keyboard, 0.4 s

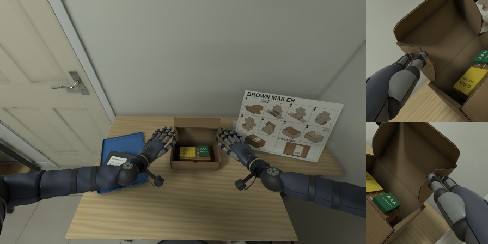R 200 603 355, -19 88 43, -34 -47 81, 29, tips 55 104 74, 27 143 97, 4 154 102, -18 145 97, -40 123 85. L -84 604 365, 21 88 42, -40 47 -79, 29, tips 56 -104 74, 27 -143 97, 4 -153 102, -17 -145 97, -40 -123 85. Base. Head 0 48. Camera 716, 0 74 67, 100 0 0

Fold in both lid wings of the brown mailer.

R> d45 r2 w13 index -1 0 1 L> a40 r1 w15 e1
